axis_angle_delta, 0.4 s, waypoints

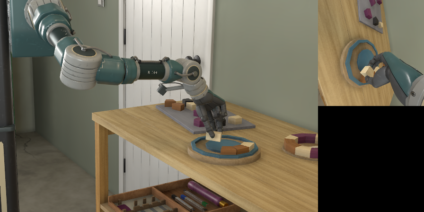R 526 -420 80, 21 -37 -91, 69 71 -13, 27, tips 15 26 124, 24 68 125, 6 68 125, -10 42 56, -22 42 51. Base. Camera -103 -1838 565, 29 92 -25, 95 -30 2

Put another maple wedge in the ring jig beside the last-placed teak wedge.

position: -1.2 -2.2 -0.5; rotation: -0.44 0.70 -0.57 0.9; gripper: 1.2; thumb: 0.2 1.9 -0.6; index: -0.1 -1.0 -0.3; middle: 0.0 -1.0 -0.4; ring: 0.0 0.0 0.0; little: 0.1 -0.1 0.1
base: 0.0 0.0 0.0
